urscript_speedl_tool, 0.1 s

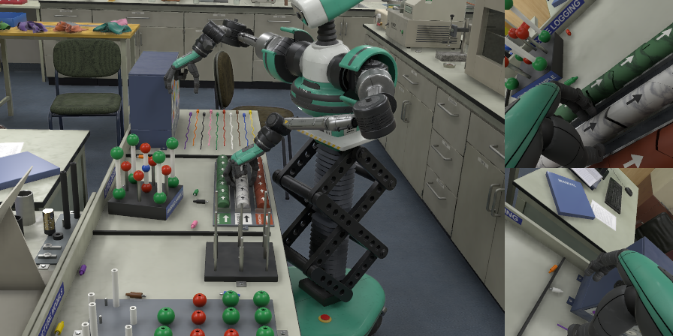R -221 519 2105, 0 100 0, -100 0 -4, 71, tips 15 4 124, 24 89 125, 6 90 125, -10 40 66, -21 39 60. L -9 731 1794, -1 100 -1, 100 1 5, 40, tips 15 -19 124, 24 -74 125, 7 -74 125, -10 -42 57, -21 -42 52. Base. Camera 1562, 1 36 93, 100 -3 0

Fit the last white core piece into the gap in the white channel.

speedl(in_tool([0.000, 0.000, 0.000, 0.00, 0.00, 0.00]), a=5) # right
rq_move(66) # right
set_thumb([0.000, 0.000, 0.000]) # right
set_index([0.000, 0.000, 0.000]) # right
set_middle([0.000, 0.000, 0.000]) # right
set_ring([0.000, 0.000, 0.000]) # right
set_little([0.000, 0.000, 0.000]) # right
speedl(in_tool([0.000, 0.000, 0.000, 0.00, 0.00, 0.00]), a=5) # left
rq_move(141) # left
set_thumb([0.000, 0.000, 0.000]) # left
set_index([0.000, 0.000, 0.000]) # left
set_middle([0.000, 0.000, 0.000]) # left
set_ring([0.000, 0.000, 0.000]) # left
set_little([0.000, 0.000, 0.000]) # left
set_base([0.000, 0.000, 0.00])
